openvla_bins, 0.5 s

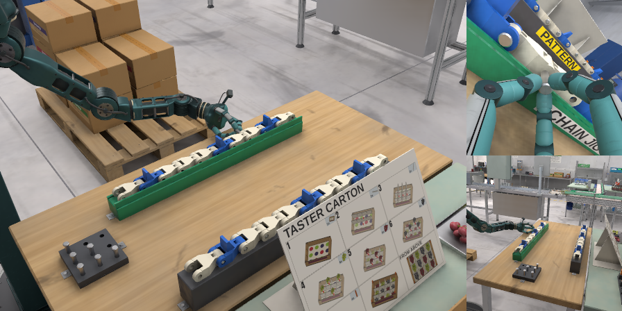R 8 -85 1571, 58 45 -68, -79 13 -60, 10, tips 0 -12 152, 12 7 152, -12 7 151. Base. Camera 921, -4 -80 -59

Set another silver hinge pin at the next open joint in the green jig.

132 130 124 128 128 128 0 128 128 128 128 128 128 128 128 128 128 128 128
